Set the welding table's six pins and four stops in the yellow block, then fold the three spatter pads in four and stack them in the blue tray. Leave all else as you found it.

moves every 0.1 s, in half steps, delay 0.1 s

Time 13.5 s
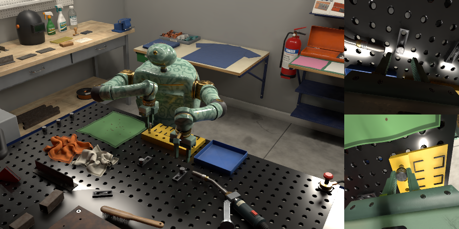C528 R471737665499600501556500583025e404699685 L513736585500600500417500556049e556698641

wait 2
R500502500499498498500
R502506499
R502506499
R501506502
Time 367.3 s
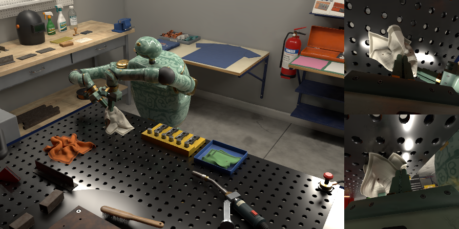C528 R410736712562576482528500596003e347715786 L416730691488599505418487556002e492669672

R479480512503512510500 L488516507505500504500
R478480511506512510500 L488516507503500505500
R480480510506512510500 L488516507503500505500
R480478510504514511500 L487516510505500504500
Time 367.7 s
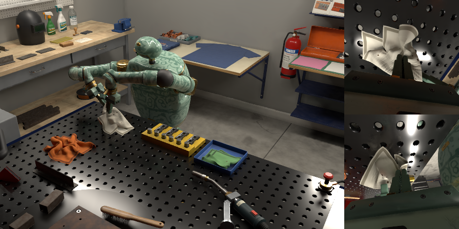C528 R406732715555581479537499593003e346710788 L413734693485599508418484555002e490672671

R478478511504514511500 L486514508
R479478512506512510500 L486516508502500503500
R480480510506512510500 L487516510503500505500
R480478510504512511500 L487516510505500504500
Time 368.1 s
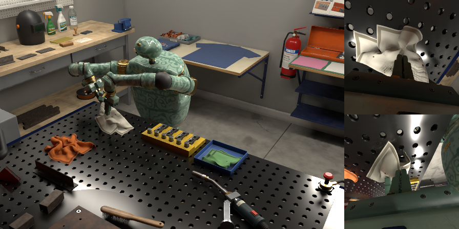C528 R401728717546586477546499589003e346706790 L410738694483598510419480555002e488675671

R483480510503512510500 L488514507505500504500
R485482509502510508500 L490512506
R488484507504508507500 L493510504502500503500
R491488505503506505500 L496508505
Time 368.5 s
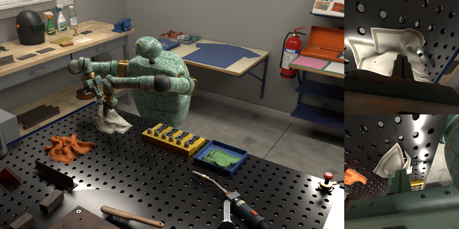C528 R397724719538590476554500584003e346702792 L407741696481597513419477554002e487678670

R497494502
L498500501
hold
hold
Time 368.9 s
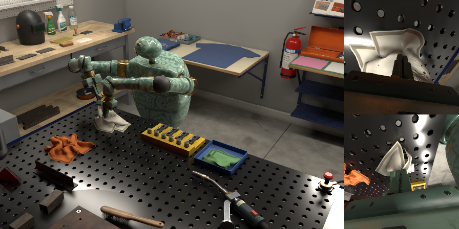C528 R396722719535591476556500583003e346700792 L406742696480597513420476554002e486679670

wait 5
L501498502500500500522
hold
hold
hold
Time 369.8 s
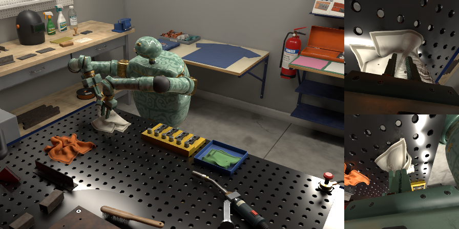C528 R396722719535591477556500583003e346700792 L406742696480597513420476554024e486679670

hold
L506492499497504499500
L510480497497510499526
L516470492495518499500
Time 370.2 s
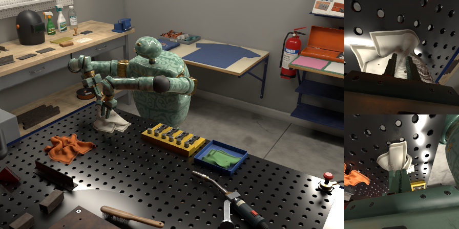C528 R396722719535591477556500583003e346700792 L406742696480597513420476555024e486679670

L524466490492524498500
L527472491492528498500
L527482495492532495500
L528492497492532495500
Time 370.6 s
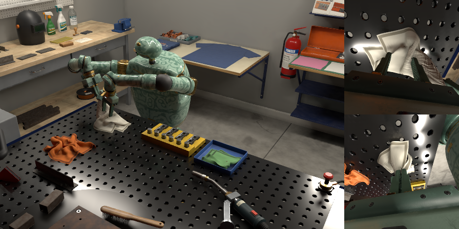C528 R396722719535591476556500583003e346700792 L411735694483598511430480569050e489676669

L531496498492534495500
L533498497492534495500
L533498497492534495500
L531498498492532495500
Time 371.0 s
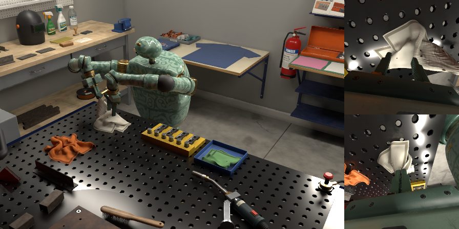C528 R396722719535591477556500583003e346700792 L417734694489599509449486585050e492677668

L531498498494532494500
L533498497494532494500
L533500497492534495500
L533500497492534495500
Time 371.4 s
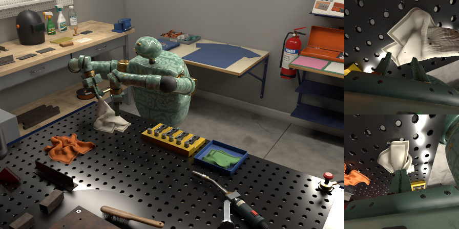C528 R396722719535591477556500583003e346700792 L424734693494600507471492595050e495677666

L531498498492534495500
L530500499492532495500
L530502499492532495500
L530504499496534498500
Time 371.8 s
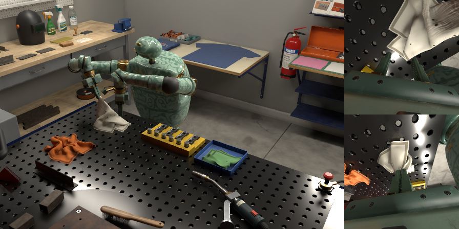C528 R396722719535591477556500583003e346700792 L430734692498600502496498600050e498678665

L527506502499534498500
L525510503499534498500
L524510505499534498500
L525512506500534500500
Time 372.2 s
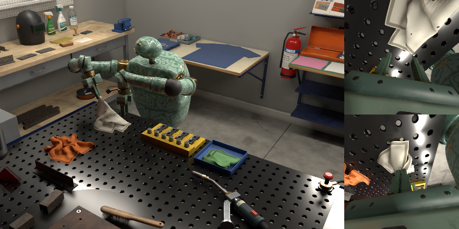C528 R396722719535591477556500583003e346700792 L436736692500600500521500598050e502680662

L525512506500534500500
L522512506500532500500
L517510506500528500500
L515510505500522500500
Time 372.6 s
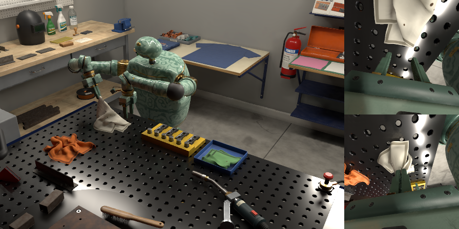C528 R396722719535591477556500583003e346700792 L441738693500600500545500589050e505685660

L512506504500516500500
L508502502500510500500
hold
hold
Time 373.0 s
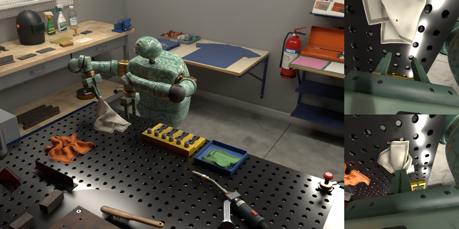C528 R396722719535591477556500583003e346700792 L443740694500600500556500583050e507687659

L495504503500502500494
L489510504500508500500
L482516509500514500500
L477520509500518500500
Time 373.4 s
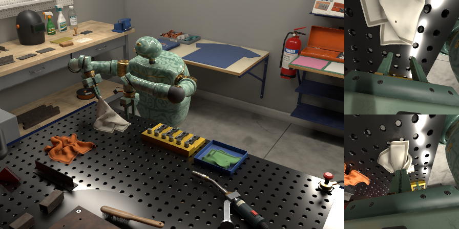C528 R396722719535591477556500583003e346700792 L442741694500600500559500581044e505688659

L474526511500522500500
L472528512498524501500
L472530512498522501500
L476532510500518500500
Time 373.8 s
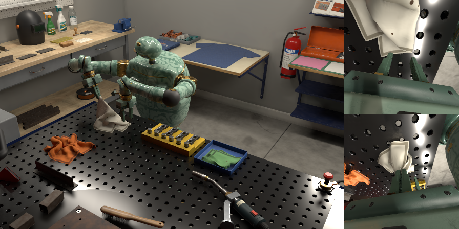C528 R396722719535591477556500583003e346700792 L437746696500600500571500571044e499694660

L485534506500510500500
L493534504
L499526503
L501518502
